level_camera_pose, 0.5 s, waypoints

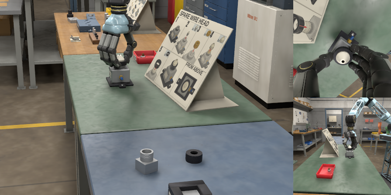R -98 465 1801, 0 100 0, -72 0 -70, 51, tips 0 -36 176, 30 32 178, 0 39 178, -30 32 178. Camera 1436, 0 32 95, 100 -1 0
R475616700500600500428500430051t500500500i500500500m500500500r500500500

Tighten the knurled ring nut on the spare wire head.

R476616700500600500400500501034t500526492i500488497m500479496r500488498
